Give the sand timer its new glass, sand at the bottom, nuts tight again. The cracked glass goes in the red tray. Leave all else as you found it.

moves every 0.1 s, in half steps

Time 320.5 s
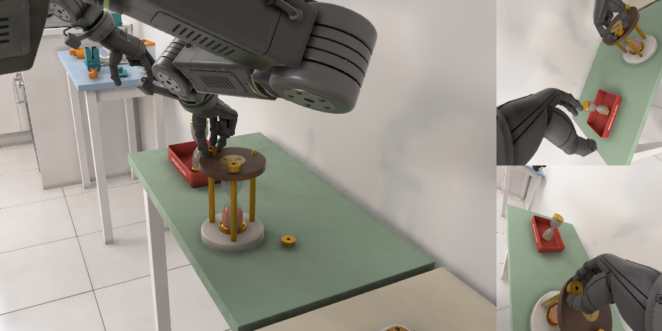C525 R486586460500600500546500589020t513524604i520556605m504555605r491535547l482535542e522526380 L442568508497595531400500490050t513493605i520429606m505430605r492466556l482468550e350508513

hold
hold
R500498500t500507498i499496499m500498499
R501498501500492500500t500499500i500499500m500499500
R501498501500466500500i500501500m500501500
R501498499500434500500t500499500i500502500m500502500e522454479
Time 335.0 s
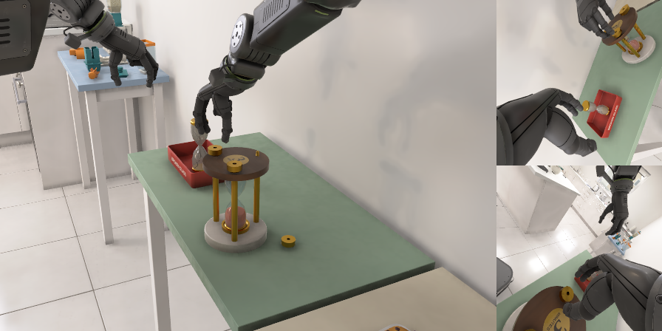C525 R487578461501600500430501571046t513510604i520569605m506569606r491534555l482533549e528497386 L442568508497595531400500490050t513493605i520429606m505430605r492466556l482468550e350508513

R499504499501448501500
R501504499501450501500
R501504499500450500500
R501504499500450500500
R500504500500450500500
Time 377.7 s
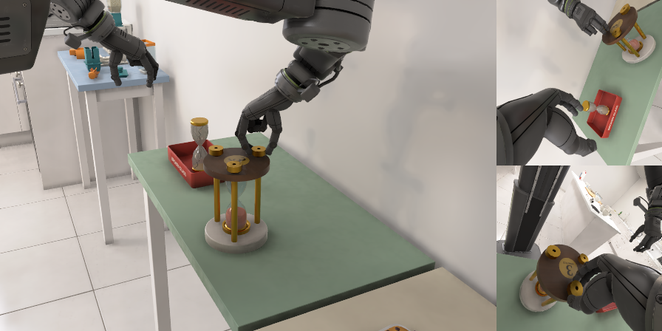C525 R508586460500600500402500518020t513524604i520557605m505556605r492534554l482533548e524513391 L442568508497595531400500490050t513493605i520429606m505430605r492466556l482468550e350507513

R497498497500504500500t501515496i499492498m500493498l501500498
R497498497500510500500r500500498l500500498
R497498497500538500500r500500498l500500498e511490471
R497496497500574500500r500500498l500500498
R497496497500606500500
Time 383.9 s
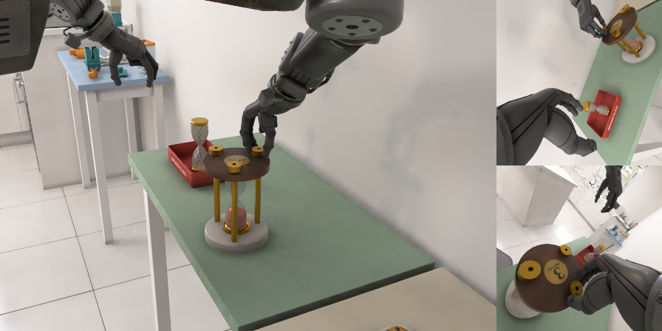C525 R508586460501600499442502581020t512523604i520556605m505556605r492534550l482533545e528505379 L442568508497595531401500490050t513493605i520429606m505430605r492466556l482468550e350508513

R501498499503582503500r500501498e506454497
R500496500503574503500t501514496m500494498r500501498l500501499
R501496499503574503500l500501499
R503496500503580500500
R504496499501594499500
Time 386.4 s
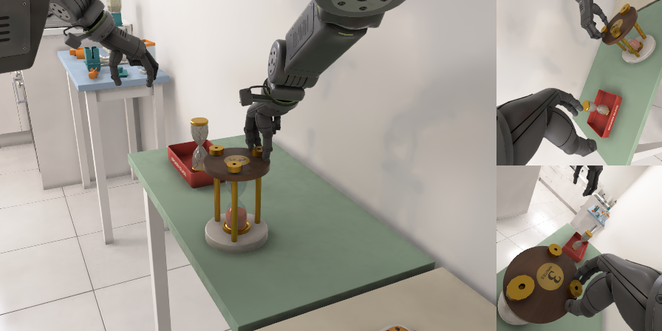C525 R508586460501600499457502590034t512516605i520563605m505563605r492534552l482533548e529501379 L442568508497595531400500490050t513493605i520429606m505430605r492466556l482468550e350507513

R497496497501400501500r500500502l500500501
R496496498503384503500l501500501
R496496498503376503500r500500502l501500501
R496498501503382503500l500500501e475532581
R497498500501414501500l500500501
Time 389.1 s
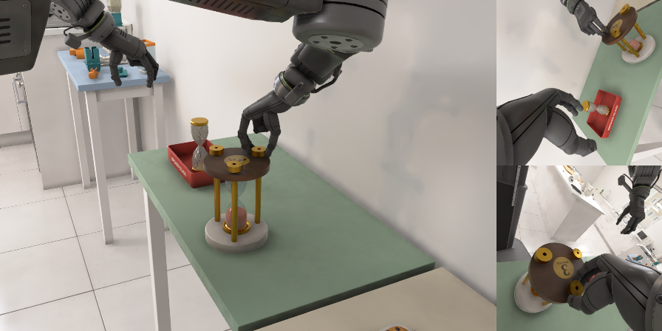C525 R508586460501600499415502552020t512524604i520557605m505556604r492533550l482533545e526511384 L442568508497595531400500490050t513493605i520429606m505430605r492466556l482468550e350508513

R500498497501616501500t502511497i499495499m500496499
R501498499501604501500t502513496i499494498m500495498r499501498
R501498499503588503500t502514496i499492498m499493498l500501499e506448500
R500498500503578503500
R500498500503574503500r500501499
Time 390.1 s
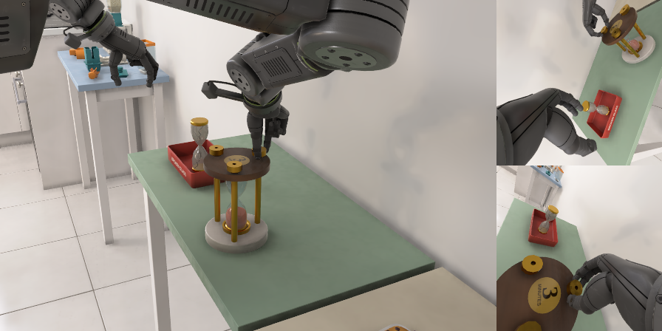C525 R508586460499600498532502595020t513524604i521557605m505555604r492536547l482535542e527514373 L442568508497595531401500490050t513493605i520429606m505430605r492466556l482468550e350507513

R501498501504580499500t502515496
hold
R501498501501516499500
hold
hold
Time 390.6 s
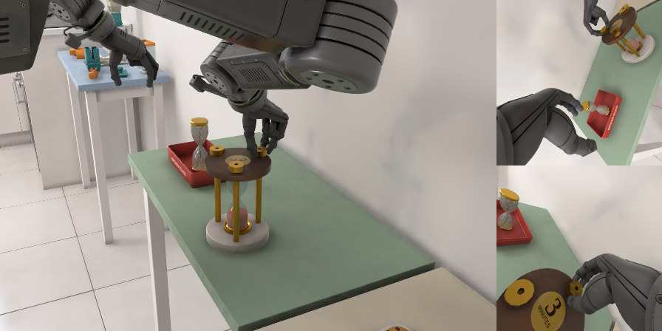C525 R508586460500600500563500577020t512523604i520556605m505555604r492536547l482535542e525520376 L442568508497595531400500490050t513493605i520429606m505430605r492466556l482468550e350508514

hold
Rt502508498i499497499m500497499
R501498499500492500500t500499500i500499500m500499500
R503498500500464500500i500501500m500501500
R503498500500432500500t500499500i500502500m500502500
R501498499499404501500t500499500i500503500m500503500e518446478
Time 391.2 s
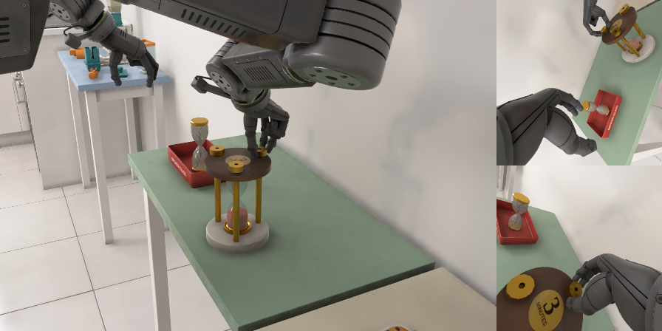C525 R508586461500600500550500586024t512520605i520557605m505556604r492536547l482535542e526518374 L442568508497595531401500490050t513493605i520429606m505430605r492466556l482468550e350507513

R503498497499390501500t500499500i500503500m500504500
R502498496500392500500t500495499i500504500m500505500r500500502l500499503
R500498497501402501500t500496500r500499503l500499502
R499496499503418500500m500503501r500498506l501498505e506428547
R500496500503426500500i500502501l500499502e502458537
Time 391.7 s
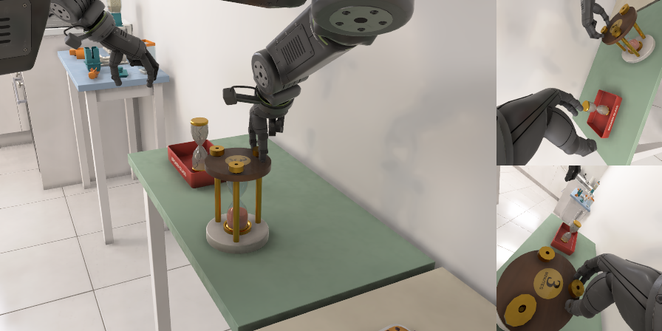C525 R508586460500600498481502598034t512516604i520562605m505562605r492535551l482534545e529503376 L442568508497595531401500490050t513493605i520429606m505430605r492466556l482468550e350507514

R501494501503424500500t501500500r500500503l501498503
R497496500501414501500r500500502l500499502
R496496498501396501500m500501500r500500502
R494496497503384503500l500500501e483556546
R496498498503382503500l500500501
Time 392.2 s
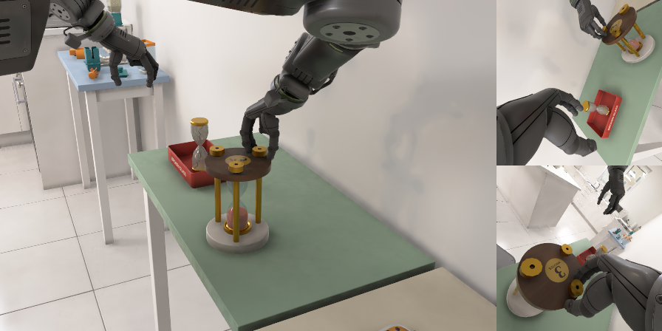C525 R508586460501600499426502567035t513516604i520563606m505563605r492534555l482532549e527509381 L442568508497595531401500490050t513493605i520429606m505430605r492466556l482468550e350508513

R497498500503394503500
R497498500501426501500
hold
hold
R499498496500496500500
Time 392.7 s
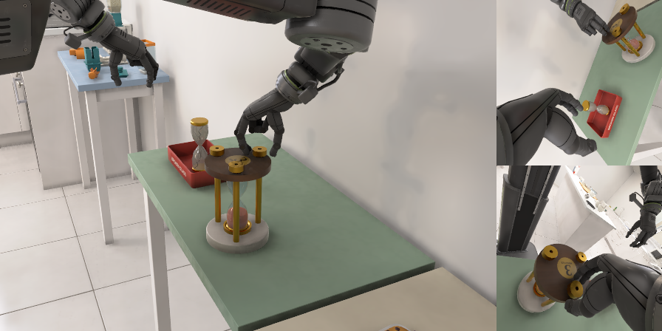C525 R508586461500600500403500524035t513516604i520563606m505563605r492534555l482532549e524513390 L442568508497595531400500490050t513493605i520429606m505430605r492466556l482468550e350508513

hold
hold
hold
R500500500t500505500i500493500m500494500
R500500500499502499500t500511500i500489500m500489500
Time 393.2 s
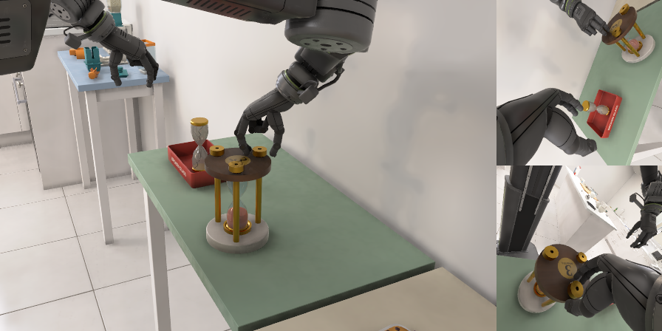C525 R508586461500600500403500524033t513517604i520562606m505562605r492534555l482532549e524513390 L442568508497595531400500490050t513493605i520429606m505430605r492466556l482468550e350508513

Rt500504499i499497499m500498499l501501500
R500498497500504500500t499500500i499498500m500499500l501501501
Rt500504499i499495499m500497499
Rt501511498i499491499m500493499r500500498l500500499
R499498499500504500500t502516496i499489497m500491497l500500498
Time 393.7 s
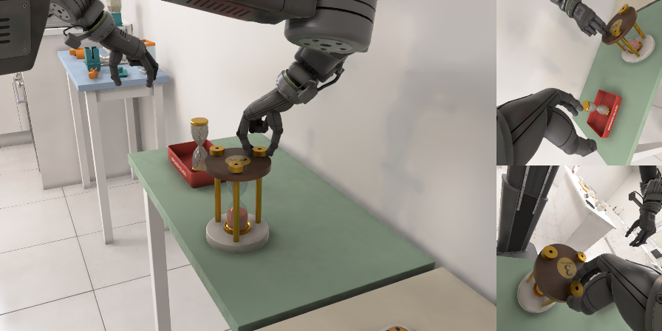C525 R508586461500600500403500526021t512522604i520556606m505556605r492534555l482533550e524513390 L442568508497595531401500490050t513493605i520429606m505430605r492466556l482468550e350508513

R500498497500510500500r500500497
R499498496501538499500t502516496i499489497m500492497l501500498e511490476
R499498496501570499500t502513497i499491498m500493498r500500498
R499496496501600499500t502515495i498490497r500500498l500500498
R497496494500614500500t503516495m499492497r500500498l500500498e518460441
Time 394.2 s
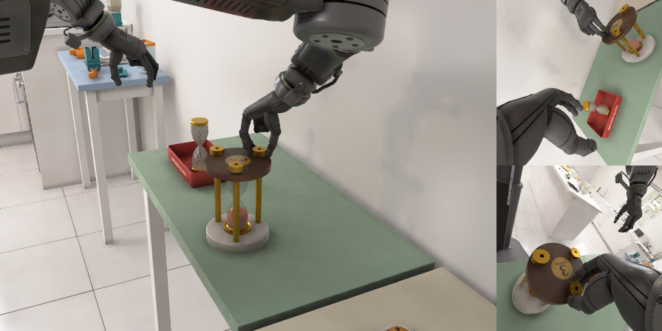C525 R508586461501600500416501555020t512523604i521555606m505555605r492534551l483533547e526511383 L442568508497595531400500490050t513493605i520429606m505430605r492466556l482468550e350508513

R499498496501612501500r500500498l500500498
R500500497501600501500i498489497m500492497r500500498l500500498
R500498497503586503500
R497498497503576503500
R499498499501572501500r500501499l500501499
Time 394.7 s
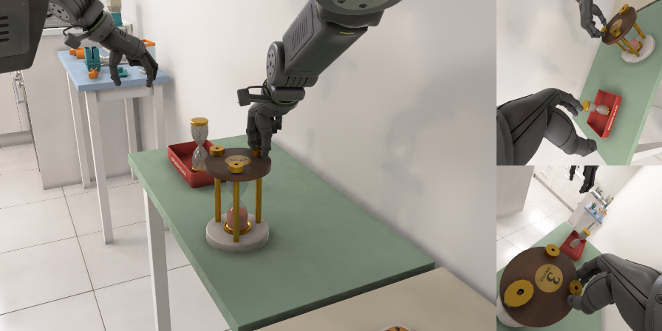C525 R508586461501600499471501596019t512523604i521556606m505554605r492534549l482533544e529500379 L442568508497595531401500490050t513493605i520429606m505430605r492466556l482468550e350507513

R500498497501574501500
R501496499501586499500
R500496497503598497500
R499498499503608497500r499501499l500501499
R499498499503606497500e482562522
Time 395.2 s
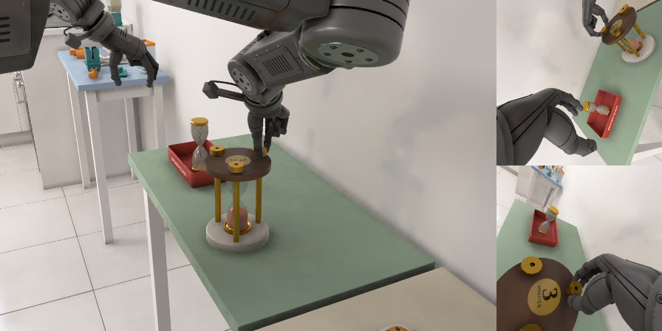C525 R508586460500600499531501595019t512523604i521555606m505554605r492535548l482534543e527514373 L442568508497595531401500490050t513493605i520429606m505430605r492466556l482468550e350507513

R499498499504578499500
R499498499501544499500
Rt505516496m500494498r500501500
hold
hold
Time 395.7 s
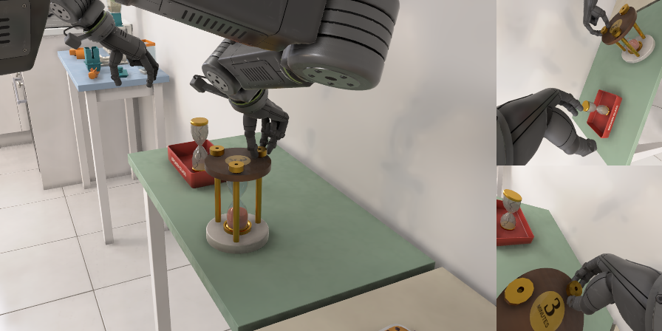C525 R508586460500600500561500579020t512522604i521555606m505554605r491536547l482535543e525519376 L442568508497595531400500490050t513493605i520429606m505430605r492466556l482468550e350508513

Rt504512497i498493498m500497499
Rt502506499i499496499m500499500
R499498499500498500500t499500500i500499500m500499500
R500498500500478500500t499499500i500501500m500501500
R501498499500444500500t500499500i500501500m500502500
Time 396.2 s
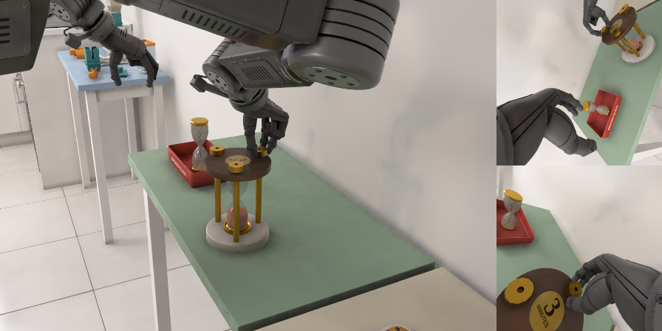C525 R508586460500600500559500581023t512520605i521556606m505555606r491536547l482535543e525518376 L442568508497595531400500490050t513493605i520429606m505430605r492466556l482468550e350508513

R501498499500412500500t500499500i500502500e516450476
R502500496499390501500t500498500i500503500m500503500
R500498497501388501500t500494500i500508500m500507500r500498502l500499503
R500498497501398501500t500496500r500499502
R501498499503412500500i500505500r500499505l500498505e506426544
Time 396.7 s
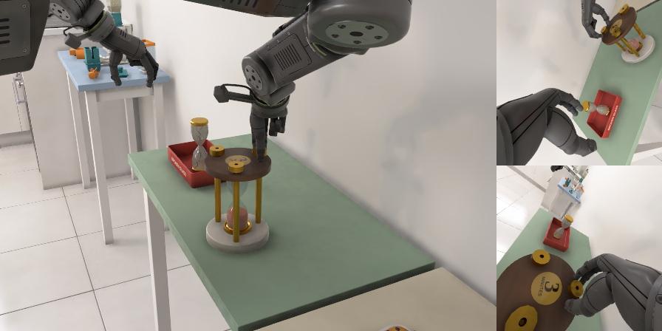C525 R508586460500600499493501600034t512515605i520562606m505562606r492535549l482534545e528506375 L442568508497595531401500490050t513493605i520429606m505430605r492466556l482468550e350508513

R503498500503422500500i500503499r500499504l500500503
R501498501501420499500l500500502
R497496500500408500500r500500502l501500501
R493494498500390503500i500499500m500501500r500500502l501500501e487566524
R494496497501374504500l500500501
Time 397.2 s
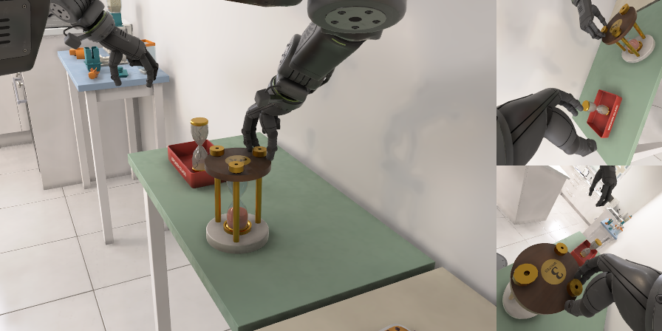C525 R509586460502600498437502577036t512515605i520565605m505563605r492534554l482533548e528506380 L442568508497595531401500490050t513493605i520429606m505430605r492466556l482468550e350508513

R496496498501370504500r500500502l500500501e475540581
R497498500503374503500i500499500
R497498500501396501500
R497498500501434501500
R497498497500468500500
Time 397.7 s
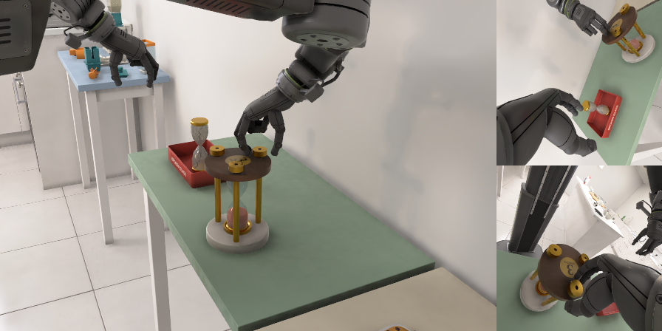C525 R508586461500600500400500509036t512515605i520563605m505563605r492534556l482533549e523513394 L442568508497595531401500490050t513493605i520429606m505430605r492466556l482468550e350508513

hold
R500500494
hold
Rt500503500i500498500m500497500l501499501
R497500497t500509500i500493500m500492500
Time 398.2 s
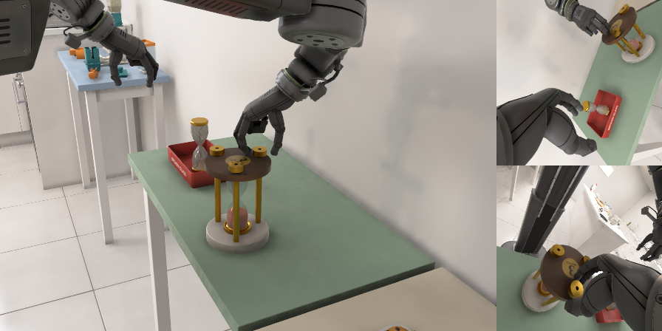C525 R508586461500600500400500504035t512515605i520563605m505563605r492534556l482533550e522513396 L442568508497595531400500490050t513493605i520429606m505430605r492466556l482468550e350508513

R496500496500502500500t500506500m500494500
Rt501506499i499498500m500497499r500500499l500500499
R499498496500504500500t501510497i499496499m500496498r500500497l500500498
Rt501511497m500496498
R497498497500504500500i500496499m500496499l501500498
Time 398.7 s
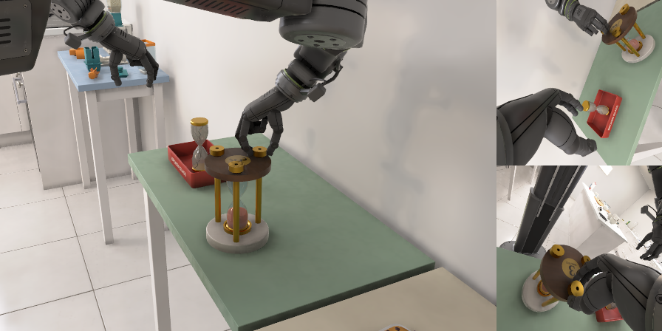C525 R508586460500600500400500506021t512523604i520557605m505557605r492534553l482533548e523513395 L442568508497595531400500490050t513493605i520429606m505430605r492466556l482468550e350508513

Ri500496499m500495499r500500498l501500498
R497498497500506500500t502509498r500500498
R497498497500530500500t502510498r500500498l500500498
R497498497500560500500t502511497i499496499r500500498l500500498e517490457
R499496496500578500500r500500498
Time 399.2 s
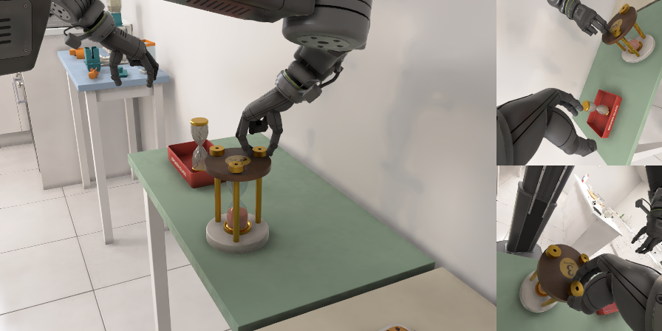C525 R508586461500600500402500520021t512522604i520556605m505556605r492534551l482533546e524513391 L442568508497595531400500490050t513493605i520429606m505430605r492466556l482468550e350508513

R499496496500580500500r500500498l500501498
R499496499501574501500t503511497r500501498
R499498499503570500500
R499496499503570500500e511474465
R499496499501570499500
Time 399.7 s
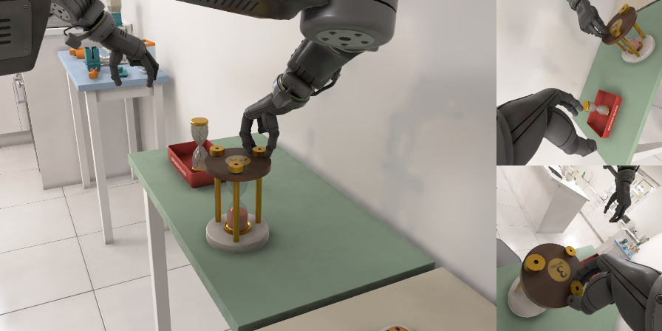C525 R508586460500600500426500568021t512523604i519557605m505556605r492535548l482534544e527509380 L442568508497595531400500490050t513493605i520429606m505430605r492466556l482468550e350508513

R499496499500568500500r500501499l500501499
R499498499500568500500
R499498499500566500500e504456507
R499498499501562501500e503480494
R499498499501546501500
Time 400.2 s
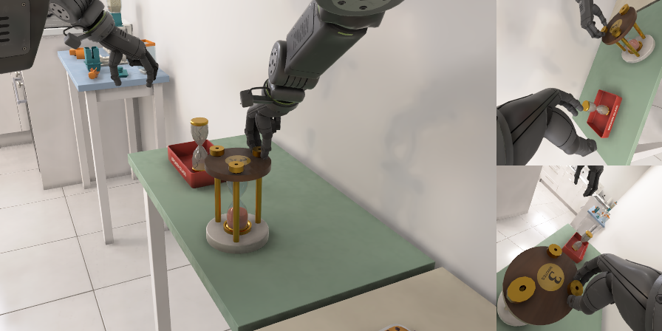C525 R508586460501600499465501594021t512523604i520557605m506556605r492535547l482535543e529500379 L442568508497595531401500490050t513493605i520429606m505430605r492466556l482468550e350507513

hold
hold
Rt502508498r499501499
Rt503510498
hold
